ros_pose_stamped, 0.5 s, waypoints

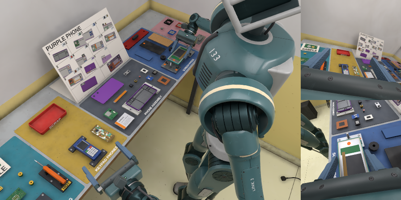R 242 -521 52, 27 71 -65, 94 -35 0, 72. L 379 309 268, 80 -59 -7, -58 -80 12, 110. Base. Camera 197 677 993, 10 -65 -75, -97 -22 6
right_pose: {position: {x: 0.2418, y: -0.5213, z: 0.0522}, orientation: {x: -0.746, y: -0.517, z: -0.345, w: 0.237}}
right_gripper: {position: 0.0717}
left_pose: {position: {x: 0.3792, y: 0.3089, z: 0.2684}, orientation: {x: 0.707, y: -0.187, z: 0.634, w: 0.250}}
left_gripper: {position: 0.1100}
base: {forward: 0.0000, left: 0.0000, turn_left: 0.000}

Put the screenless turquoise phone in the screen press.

right_pose: {position: {x: 0.2411, y: -0.5214, z: 0.0414}, orientation: {x: -0.746, y: -0.518, z: -0.345, w: 0.237}}
right_gripper: {position: 0.0658}
left_pose: {position: {x: 0.3793, y: 0.3091, z: 0.2680}, orientation: {x: 0.707, y: -0.187, z: 0.634, w: 0.250}}
